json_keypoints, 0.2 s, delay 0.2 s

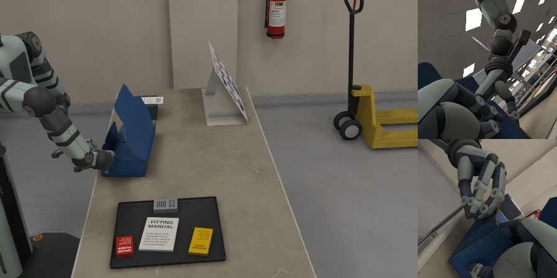R 440 -140 36, -2 32 -95, -4 95 32, 12, tips 14 28 103, 27 53 105, 3 54 104, -11 54 102. L 386 -116 59, 63 -51 -58, -45 37 -82, 0, tips 11 -36 103, 19 -42 105, 4 -42 105, -10 -39 101. Base. Camera 864 -1530 975, -3 86 -50, 100 2 -1
{"right": {"points": [442.2, -177.8, 149.9, 440.5, -155.1, 31.0, 439.1, -124.3, 41.3], "thumb": [13.9, 28.2, 103.4], "index": [26.7, 53.0, 104.6], "middle": [3.2, 53.6, 104.0], "ring": [-10.6, 53.8, 101.8]}, "left": {"points": [309.5, -54.0, 128.4, 381.1, -111.9, 50.9, 390.1, -119.2, 67.2], "thumb": [11.2, -36.0, 103.4], "index": [18.6, -41.9, 105.5], "middle": [3.6, -42.0, 105.1], "ring": [-9.7, -38.9, 100.9]}, "base": [0.0, 0.0, 0.000]}

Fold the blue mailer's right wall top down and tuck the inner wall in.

{"right": {"points": [440.4, -178.0, 149.2, 437.9, -149.0, 32.3, 436.9, -129.7, 38.9], "thumb": [18.2, 61.2, 85.0], "index": [16.8, 31.0, 93.6], "middle": [3.9, 45.6, 99.6], "ring": [-9.3, 48.4, 100.1]}, "left": {"points": [283.5, -32.4, 150.4, 348.1, -84.7, 60.2, 371.0, -103.3, 101.7], "thumb": [11.2, -14.5, 104.5], "index": [19.9, -60.6, 106.5], "middle": [3.6, -65.0, 107.2], "ring": [-10.4, -59.8, 102.0]}, "base": [0.0, 0.1, 0.000]}
